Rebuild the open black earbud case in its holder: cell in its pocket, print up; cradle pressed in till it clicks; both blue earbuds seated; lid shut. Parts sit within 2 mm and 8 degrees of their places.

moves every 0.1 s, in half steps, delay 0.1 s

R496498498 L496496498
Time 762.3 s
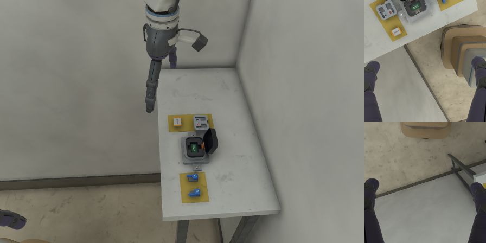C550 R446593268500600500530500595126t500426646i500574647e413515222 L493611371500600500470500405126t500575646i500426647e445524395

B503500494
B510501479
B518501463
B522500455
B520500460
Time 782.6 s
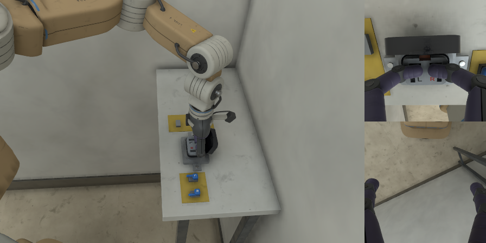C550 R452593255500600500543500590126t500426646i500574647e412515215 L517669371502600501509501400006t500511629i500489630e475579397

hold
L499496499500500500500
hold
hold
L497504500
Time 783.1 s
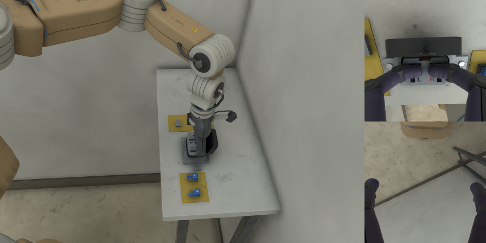C550 R452593255500600500543500590126t500426646i500574647e412515215 L517669371501600501509501400006t500511629i500489630e475579397

L497510500
L496512498
L497516500
L497516500
L497512500
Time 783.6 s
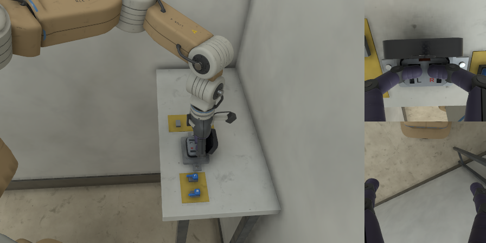C550 R452593255500600500543500590126t500426646i500574647e413515215 L517670371502600501509501400006t500511628i500488629e475579396

L497504500
L497496500
L497494500
hold
hold
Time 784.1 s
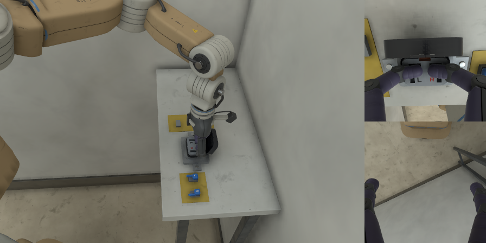C550 R452593256500600500543500590126t500426646i500574647e412515215 L517669371501600501509501400006t500511629i500489630e475579396

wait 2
Lt500498499
Lt500499500i500501500
Lt500501500i500499500
Lt500503500i500497500
hold
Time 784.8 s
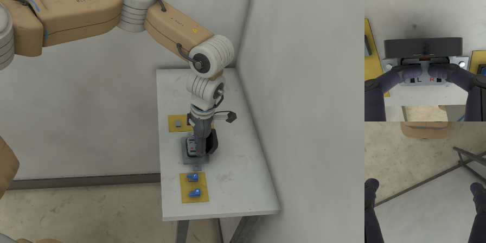C550 R452593255500600500543500590126t500426646i500574647e412515215 L517669371501600501509501400007t500512629i500488630e475579397

hold
hold
L496490498t500501500
L496482498t500505500i500496500
L496468490500500497500t500504500
L493458474499500496500t500503501
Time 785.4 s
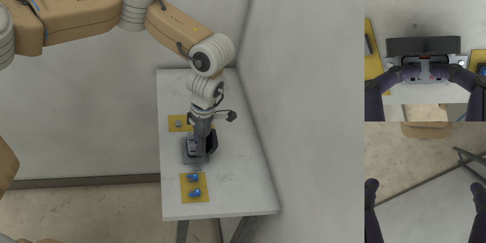C550 R452593255500600500543500590126t500426646i500574647e412515215 L517667371502600501509501400015t500516629i500485630e475578397

L487466444496502490500i500499501
L485480417495502483500
L483492416495500486500
L486500427496500490500
L490508447497500494500e517506482
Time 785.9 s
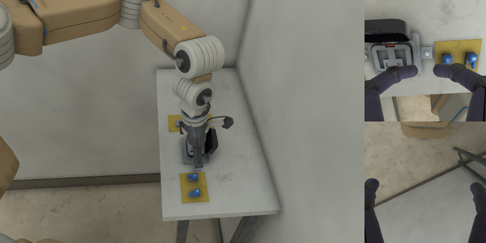C550 R452593255500600500543500590126t500426646i500574647e412515215 L514662354513599498508497400019t500518630i500483631e476579395

L493512468
L496506487
hold
hold
hold
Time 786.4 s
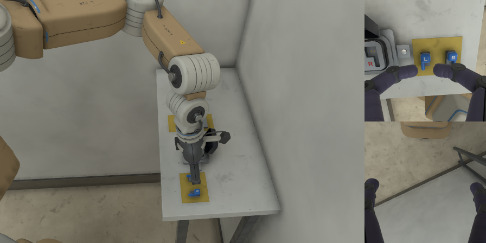C550 R452593255500600500543500590126t500426646i500574647e412515215 L514664348514599497508496400019t500518630i500483631e478579393

hold
L499508499
L500520500
L500524500500498500500
L501520499
L500516497
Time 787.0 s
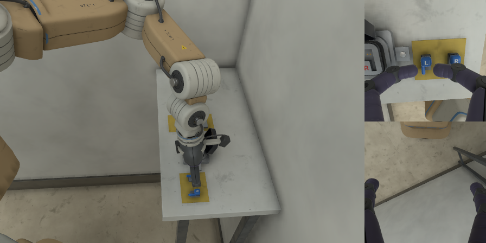C550 R452593255500600500543500590126t500426646i500574647e412515215 L514669348514599497509496400019t500518630i500483631e479581392

L497510497
L496504498
hold
hold
Lt500494500i500505500
hold
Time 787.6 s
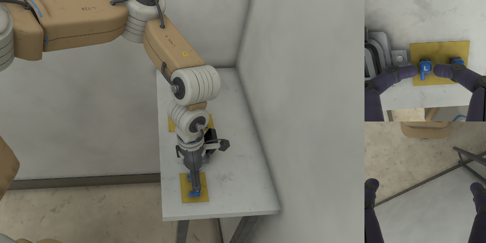C550 R452593255500600500543500590126t500426646i500574647e412515215 L515671348514599497509496400018t500518630i500483631e479582392

Li500505500
Lt500497500i500505500
Lt500500499i500503498
Lt500499498i500504497
hold
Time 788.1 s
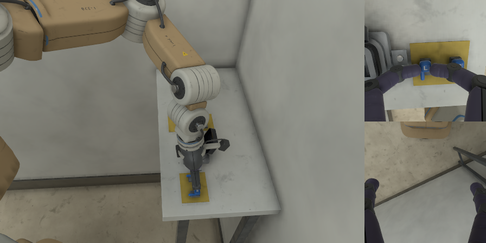C550 R452593255500600500543500590126t500426646i500574647e412515215 L515671348514599497509496400010t500514630i500488631e479582392

Lt500496498i500505498
L499496499
hold
hold
L497492500
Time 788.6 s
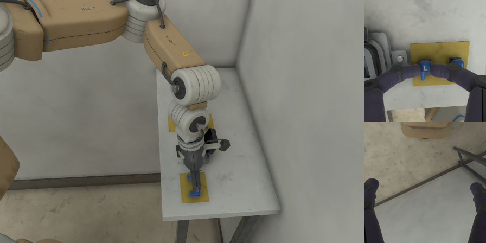C550 R452593255500600500543500590126t500426646i500574647e412515215 L515671348514599497509496400010t500514630i500487631e479582391

L496482501
L491466502499500499500
L491456511497500497500
L496462541492500494500
L502472571486500491500
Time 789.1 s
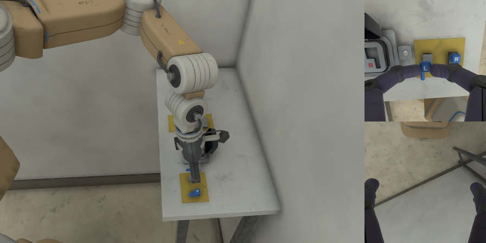C550 R452593255500600500543500590126t500426646i500574647e412515215 L514664352517598494509493401010t500514630i500487631e474578398

L504486582484500491500
L507494580485502492500
L506496570489502494500
L505498557493500495500
L502502541
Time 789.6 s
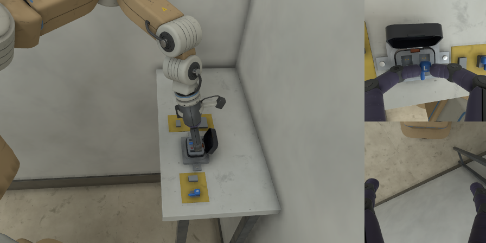C550 R452593255500600500543500590126t500426646i500574647e412515215 L516662371522596483507481402010t500514630i500487631e460571410

L499506525499500499500
L499502511
hold
hold
hold
hold
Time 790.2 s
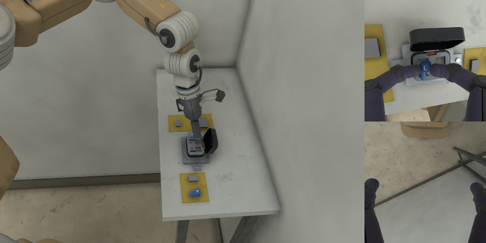C550 R452593255500600500543500590126t500426646i500574647e412515215 L517663375523596482507480402010t500514630i500487631e458570410

hold
L497504500493500498500
L496510501489500497500
L496510501492500497500
L496506501
L496504498
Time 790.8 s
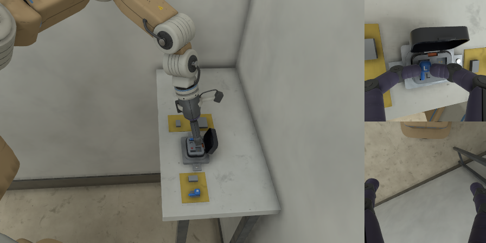C550 R452593255500600500543500590126t500426646i500574647e412515215 L517666375524594477506475403010t500514630i500487631e457570411

L497502500
L497500500501500501500
L496498501505500503500
L497498500511500506500
L497500497518502508500
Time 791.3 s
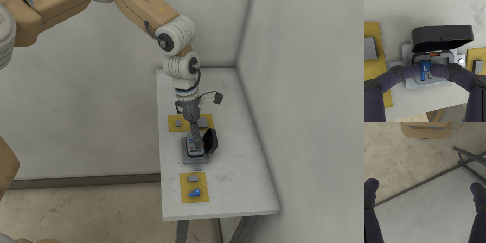C550 R452593255500600500543500590126t500426646i500574647e412515215 L516667375522596480507479403010t500514630i500487631e459571410

L499502496519502510500
L499500496516502509500
L499498496511500506500
hold
L497496500501500501500
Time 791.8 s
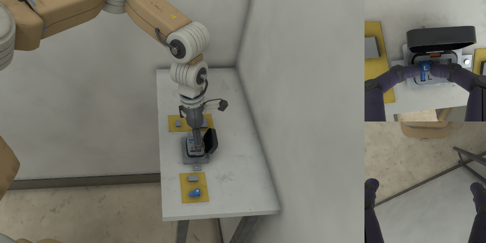C550 R452593255500600500543500590126t500426646i500574647e412515215 L517668375516598492507491401010t500514630i500487631e465574406

hold
hold
Lt500498499i500504498
Lt500499499i500501499
Lt500501500i500499500
Lt500503500i500496500
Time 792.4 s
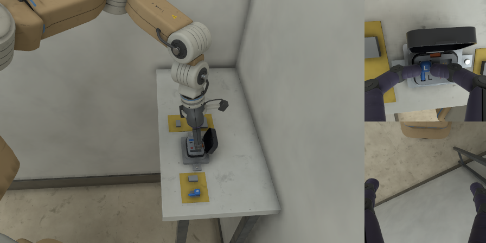C550 R452593255500600500543500590126t500426646i500574647e412515215 L517668375515599492507491401010t500514630i500487631e465574406

Lt500504500i500496500
Li500496500
Lt500501500
hold
hold
L496492498
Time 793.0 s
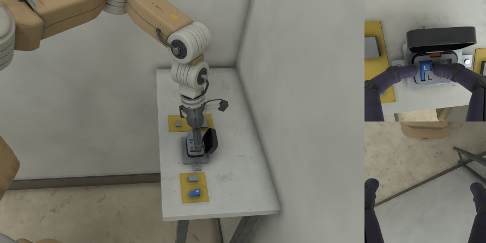C550 R452593255500600500543500590126t500426646i500574647e412515215 L517668375515599492507491401018t500518630i500483631e465574406

L496484498
L493472493
L491466478
L493474450503500500500
L494486422507498502500
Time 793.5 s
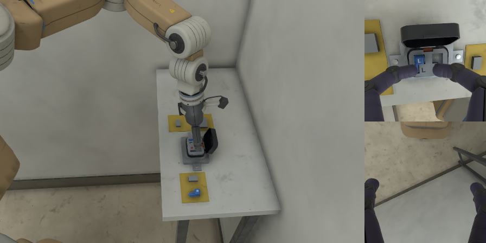C550 R452593255500600500543500590126t500426646i500574647e412515215 L515662370515599492507491401019t500518630i500483631e466574406

L497494406510498502500
L497496404510498502500e566520436
L495496408508498500500e562510434
L495496419506498500500e553500436
L494498430504500502500e544498442
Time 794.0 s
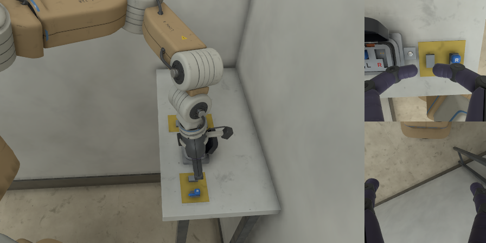C550 R452593255500600500543500590126t500426646i500574647e412515215 L515662346514599500509499400019t500518630i500483631e481578390

L496500445e534496451
L496506463e522500464
L497510479e513502478
L496508490e506500489
Le503498495
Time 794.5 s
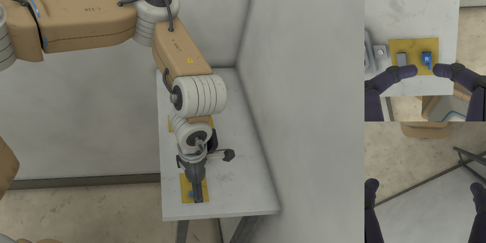C550 R452593255500600500543500590126t500426646i500574647e412515215 L515664337514599501509500400019t500518630i500483631e486577381

hold
hold
hold
L500512500
L503528500
L503530500
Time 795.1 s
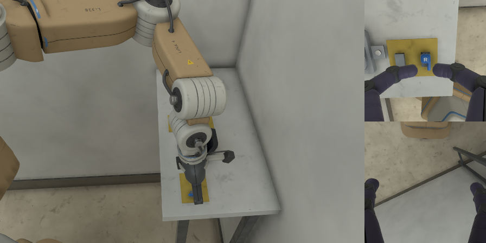C550 R452593255500600500543500590126t500426646i500574647e412515215 L515667337514599501509500400019t500518630i500483631e487578381

L501520499
L497510500
hold
L497498500
Lt500494499i500506499
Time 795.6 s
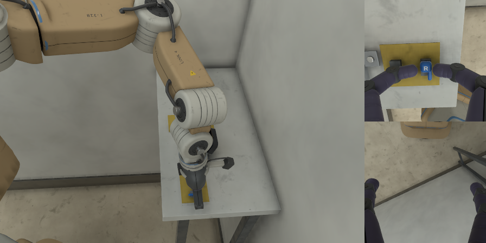C550 R452593255500600500543500590126t500426646i500574647e412515215 L516671337514599501509500400019t500518630i500483631e487580380

hold
Lt500495500
Lt500502500i500501500
Lt500500499i500503498
Lt500499498i500504497
Li500504498
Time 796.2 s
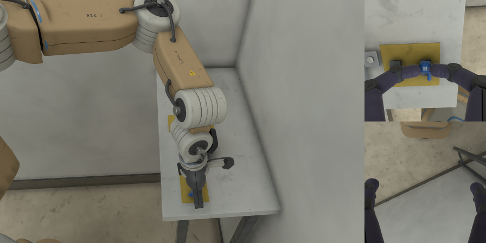C550 R452593255500600500543500590126t500426646i500574647e412515215 L516671337514599501509500400010t500514630i500487630e487580380

hold
hold
L496490498
L496482498
L494464503501500499500
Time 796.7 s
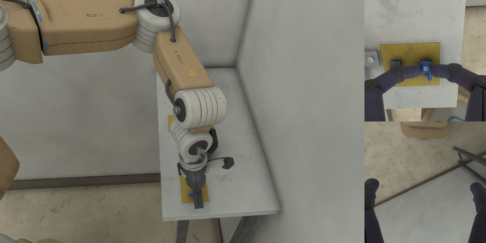C550 R452593255500600500543500590126t500426646i500574647e412515215 L515670337514599501509500400010t500514630i500487630e487579381

L492452512504500499500e501466507
L495460545511500498500e498456513
L501474577517502495500e489464523
L505488592520502495500e483478532
L505494592519502497500e480490531
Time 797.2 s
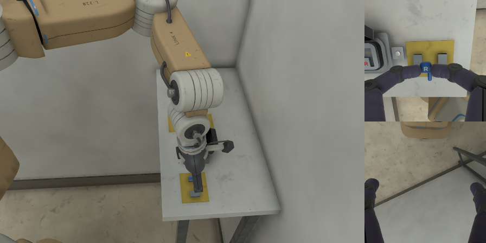C550 R452593255500600500543500590126t500426646i500574647e412515215 L516662349517598509508508401010t500514630i500487630e484571386

L505498581516500497500e482496527
L504498564
L502502544504500499500
L501506528
L499504514
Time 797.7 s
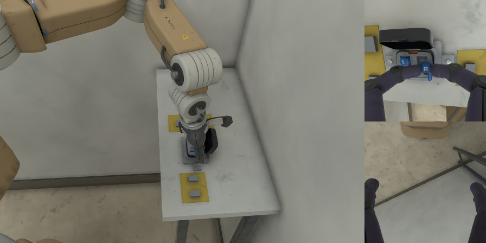C550 R452593255500600500543500590126t500426646i500574647e412515215 L517663367518597518508517402010t500514630i500487630e479571393

L497498503501500499500
hold
hold
hold
L497502497507502496500
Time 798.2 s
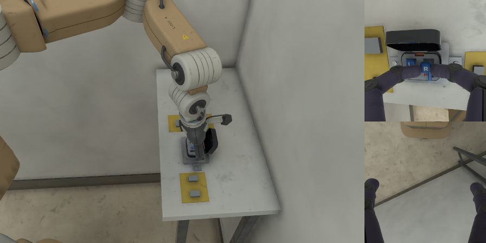C550 R452593255500600500543500590126t500426646i500574647e412515215 L517664368519596519508518402010t500514630i500487630e479571393

L497508494513504494500
L496510496512502495500
L496508498
L497504500
L497502500
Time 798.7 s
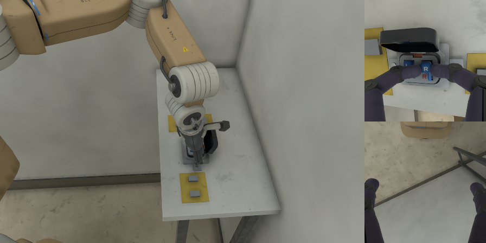C550 R452593255500600500543500590126t500426646i500574647e412515215 L518666368522594525507524403010t500514630i500487630e482572390

L497500497497500500500
L497498494494500503500
L497500497487500504500
L497500503480498505500
L497500503478498506500
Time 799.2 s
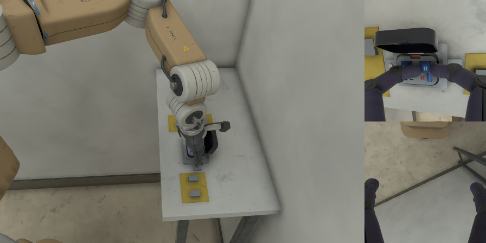C550 R452593255500600500543500590126t500426646i500574647e412515215 L517667367520596519507518402010t500514629i500487630e479572394

L498500504483500508500
L499498501490500504500
L499496499496500501500
hold
L497496500
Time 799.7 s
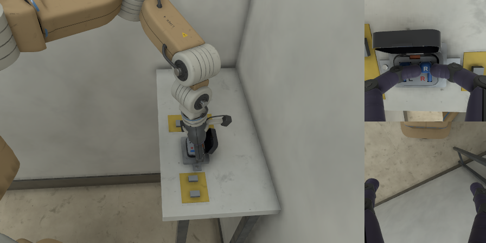C550 R452593255500600500543500590126t500426646i500574647e412515215 L518668368516598508507507401010t500514629i500487630e476572397

Li500503499
Lt500499500i500501500
Lt500501500i500499500
Lt500503500i500497500
hold
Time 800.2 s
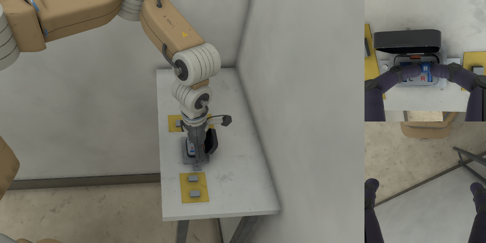C550 R452593255500600500543500590126t500426646i500574647e412515215 L517668368516598508507507401011t500515630i500487630e476572397

Li500497500
hold
Li500498500
hold
L497492500
L497486500
L497472500499498501500
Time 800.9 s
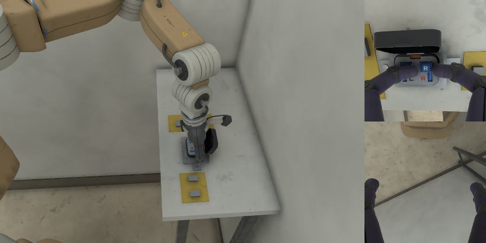C550 R452593255500600500543500590126t500426646i500574647e412515215 L517667368516598508507507401017t500517629i500483630e476572397

L496460501496498504500
L494452508491498508500
L494450514490498509500
L491458514491498508500
L492470509
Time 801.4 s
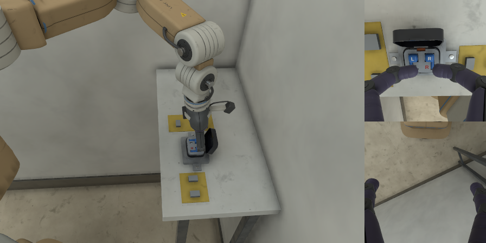C550 R452593255500600500543500590126t500426646i500574647e412515215 L517657370510599502508501400018t500517629i500483630e471569401

L494482505499500501500
hold
L496496498
hold
hold
L524492503
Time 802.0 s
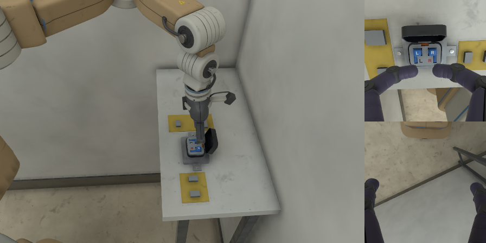C550 R452593255500600500543500590126t500426646i500574647e412515215 L516654371509600501509500400018t500517629i500483630e471569402

L552488504
L572492505
L575504506
L552528504
L523550501
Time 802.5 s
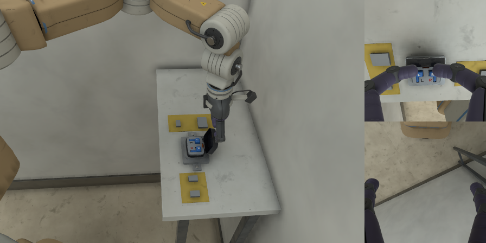C550 R452593255500600500543500590126t500426646i500574647e412515215 L532655372508600500509499400018t500517629i500483630e480569392

L489542499
L468520497
L462498497
L465488497
L469484495
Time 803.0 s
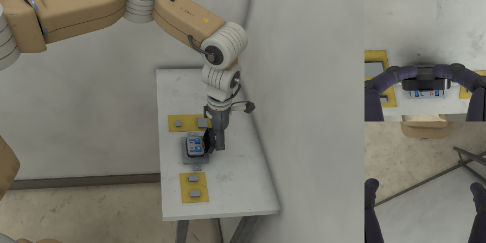C550 R452593255500600500543500590126t500426646i500574647e412515215 L528662372509600501509500400018t500517629i500483630e477571395

L469486495
L468492497
L465496497
L466500495
L469504495
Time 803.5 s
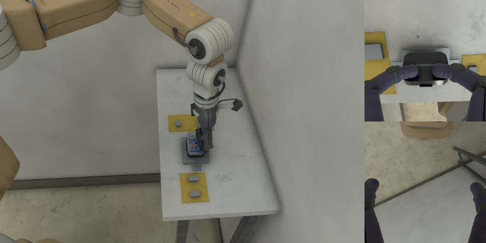C550 R452593255500600500543500590126t500426646i500574647e412515215 L520660371509600501509500400018t500517629i500483630e473571400

L473508497
L475510499
L476510497
L482510498
L487508498
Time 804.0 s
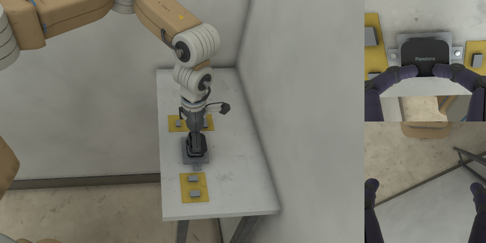C550 R452593255500600500543500590126t500426646i500574647e412515215 L513664371509600501509500400018t500517629i500483630e470572402

L489506499
L493502498
hold
hold
hold
L497468500
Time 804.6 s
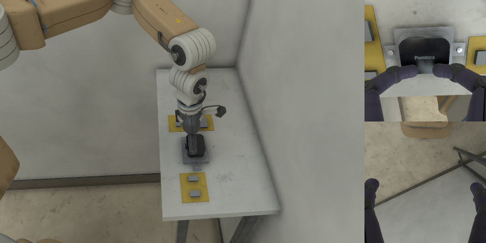C550 R452593255500600500543500590126t500426646i500574647e412515215 L512665371509600501509500400018t500517629i500483630e470572402

L492438500t500506501i500494501
L476420497t500516503i500482504
L465420497t500516504
Re504502507 L469440495i500488502e488482508
L478464496e496484504
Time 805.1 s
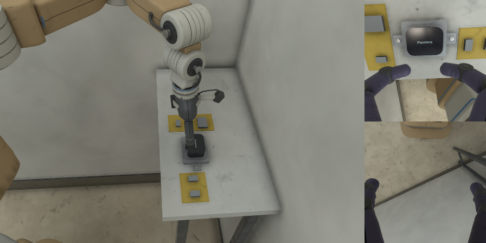C550 R452593255500600500543500590126t500426646i500574647e412515215 L507649370510600500508500400047t500532633i500468634e465568406

Re504502504 L483474496e499482501
Re500502503 L483480499e499482501
L489484499e497488500
hold
hold
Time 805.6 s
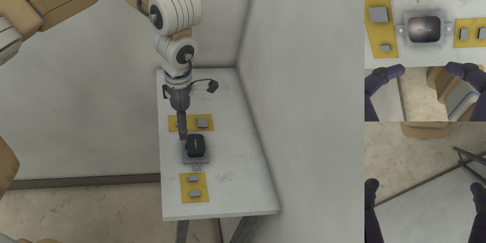C550 R452593255500600500543500590126t500426646i500574647e412515215 L504644370509600501509500400052t500534634i500465634e464565407

hold
hold
hold
hold
hold
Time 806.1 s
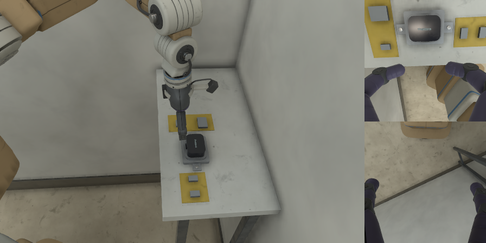C550 R452593255500600500543500590126t500426646i500574647e412515215 L504644370509600501509500400052t500534634i500465634e464565407

hold
hold
hold
hold
hold
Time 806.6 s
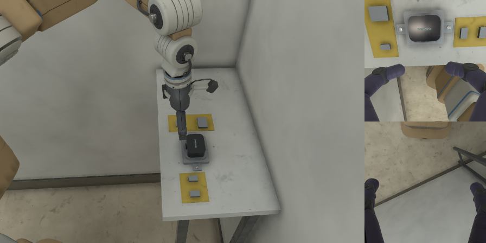C550 R452593255500600500543500590126t500426646i500574647e412515215 L504644370509600501509500400052t500534634i500465634e464565407

done
